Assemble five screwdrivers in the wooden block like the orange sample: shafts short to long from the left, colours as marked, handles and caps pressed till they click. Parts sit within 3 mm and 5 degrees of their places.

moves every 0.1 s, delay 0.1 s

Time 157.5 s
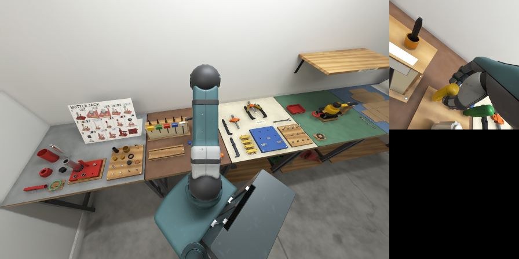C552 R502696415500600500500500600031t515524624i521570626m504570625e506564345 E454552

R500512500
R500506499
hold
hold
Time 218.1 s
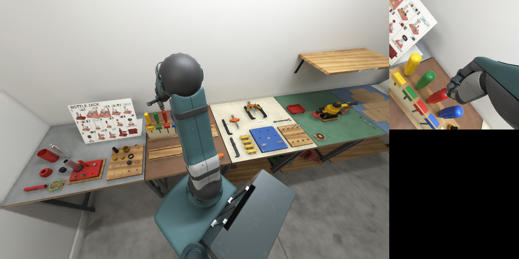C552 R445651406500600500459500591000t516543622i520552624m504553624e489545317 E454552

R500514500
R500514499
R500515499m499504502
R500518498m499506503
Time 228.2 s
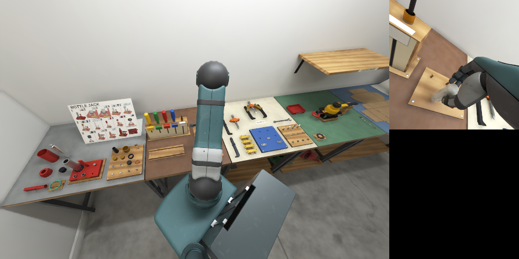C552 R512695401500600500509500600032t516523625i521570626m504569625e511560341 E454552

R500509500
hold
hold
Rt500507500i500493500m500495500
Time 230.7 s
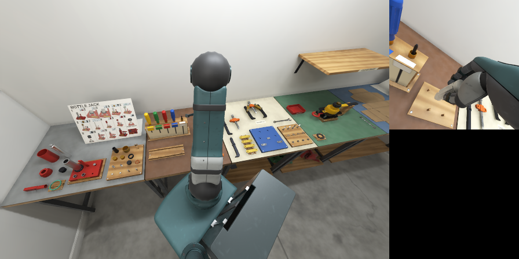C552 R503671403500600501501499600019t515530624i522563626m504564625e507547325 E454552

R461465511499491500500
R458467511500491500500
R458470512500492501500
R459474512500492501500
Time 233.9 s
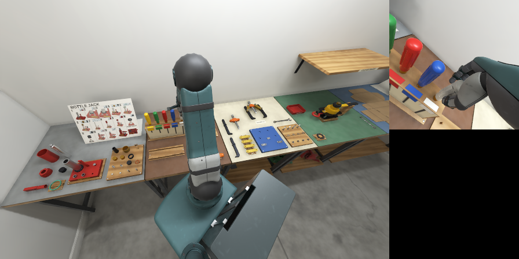C552 R473666412500600500479500598034t515522624i521571626m504571625e496549326 E454552

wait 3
R500484500t500498500i500502500m501502500
R500468500
R500464499
R500470499
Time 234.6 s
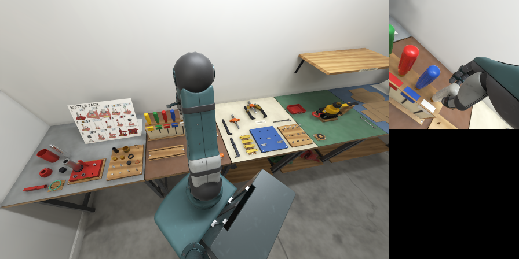C552 R473659412500600500479500598036t515521624i521572626m504573625e497546322 E454552

R500483500
R500494500
hold
Rt501507500i500492500m500494500
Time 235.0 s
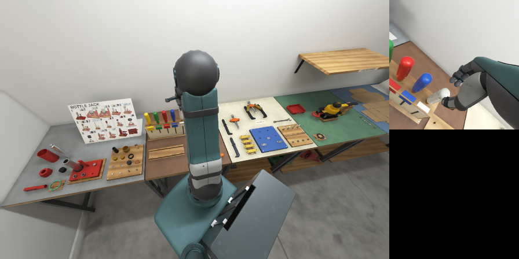C552 R473650412500600500479500598037t515520624i521573626m505573625e498544317 E454552

Rt501513500i500486500m500488500
Ri500486500m500488500
Rt500510500i500492499m500489500
Rt500504500i500496499m500495500
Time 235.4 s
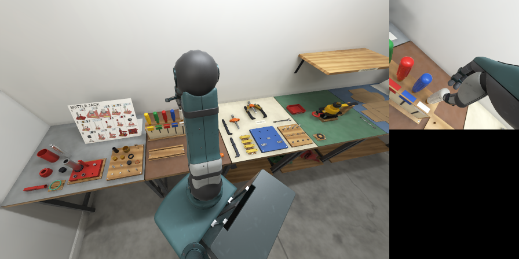C552 R473651412500600500479500598016t516531625i521561626m505563626e498544317 E454552

Rm500499500
R500501500t500508497i499494498m500497498
R500506500t500501500i499500500m500499500
R500512500t500509497i500495498m500496499
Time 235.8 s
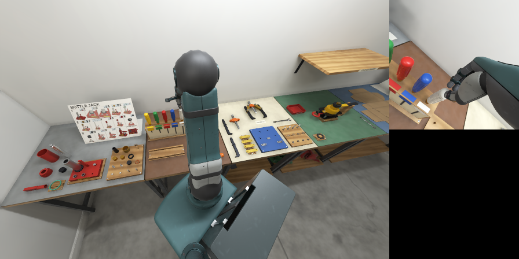C552 R473651412500600500479500598006t516536624i521556625m505558625e498544317 E454552

R500514500t501514495i500492497m500495498
R500513500t500498501i501503501m500501500
R500515499t500494502i500505502m499503502
R500519499t500492503m499504503
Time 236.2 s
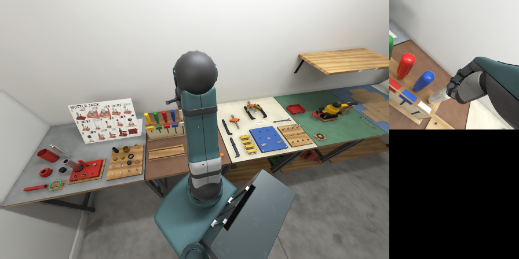C552 R473654412500600501479499598000t515542622i521552624m505555623e497545320 E454552

R500519499t500491503
Rt500490503m500504503
Rt500488504
Rt500487504m500505504
R500517498t500482504i500504500m500510504
R500507498t500480504m500512504
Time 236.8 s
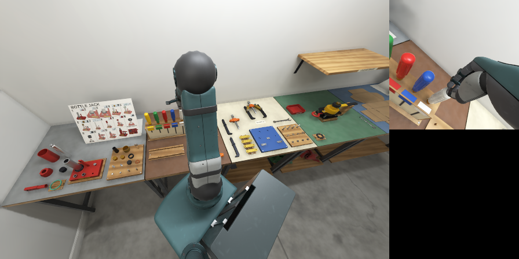C552 R473654413500600501479498598000t515542623i521557626m504555624e497545321 E454552

R500493498t500476504i500505500m499515504
R500475497t500480500i500515500m499527503
R501460492t500488498i500518500m500521499
R504462479t500494498m500510498
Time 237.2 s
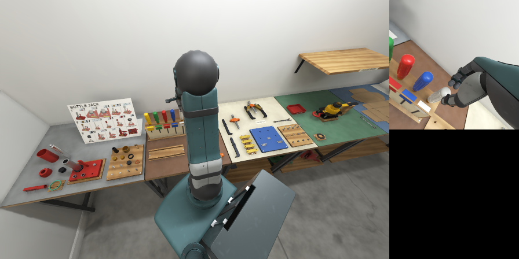C552 R474650411500600500479500598033t515519626i521565626m504571628e498543315 E454552

R507472469t500499499m500500498
R509483465
R509490465m500498500
R508495471
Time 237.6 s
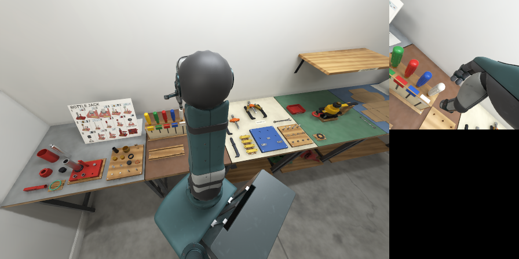C552 R477637397500600500479500598051t515514624i521579625m504580625e503537295 E454552

R506499479
R503500489
hold
hold
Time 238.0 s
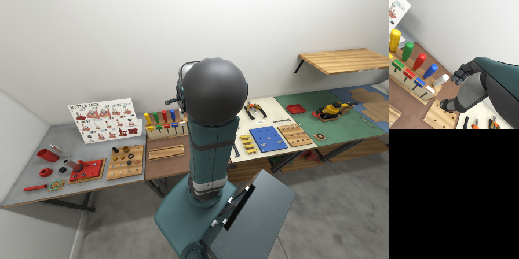C552 R479636390500600500479500598050t515514624i521579625m504580626e504536290 E454552

hold
hold
hold
hold
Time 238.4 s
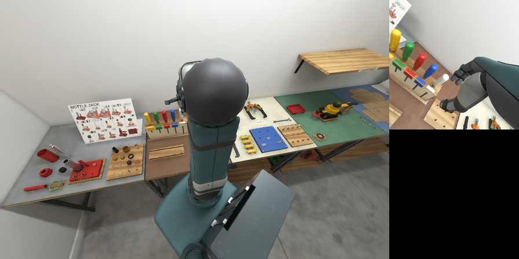C552 R479636390500600500479500598050t515514624i521579625m504580626e504536290 E454552

hold
hold
hold
hold
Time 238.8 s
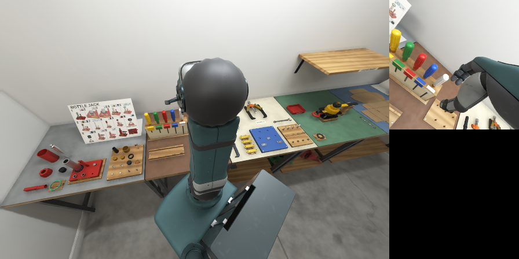C552 R479636390500600500479500598050t515514624i521579625m504580626e504536290 E454552

hold
hold
hold
hold
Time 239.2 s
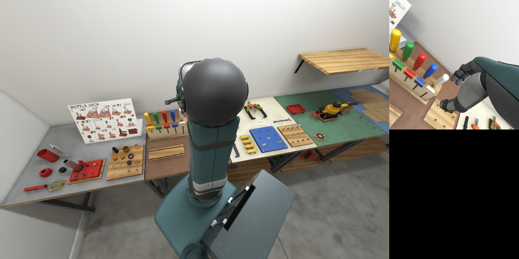C552 R479636390500600500479500598050t515514624i521579625m504580626e504536290 E454552

done
